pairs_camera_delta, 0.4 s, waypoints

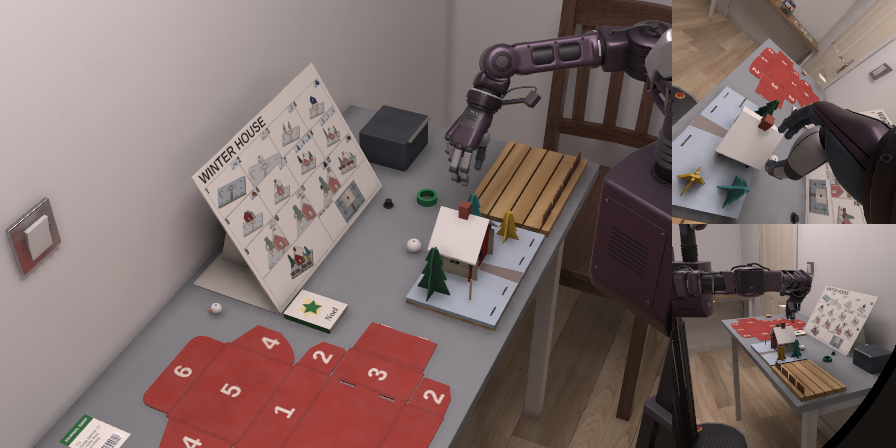R 244 -95 1783, 3 79 61, -62 49 -61, 41, tips 12 14 104, 20 67 105, 5 66 105, -8 33 55, -18 33 49. Base. Camera 1242, -5 -78 -63

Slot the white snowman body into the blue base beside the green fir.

position x=-81 y=+30 z=+19 rotation rx=+1.2 ry=+2.9 rz=+1.5 grip=-1 thumb thumb_x=+0 thumb_y=-1 thumb_z=+0 index index_x=+0 index_y=-2 index_z=+0 middle middle_x=+0 middle_y=-1 middle_z=+0 little little_x=+0 little_y=+0 little_z=+0 | base forward=+0 left=+0 turn_left=+0.0
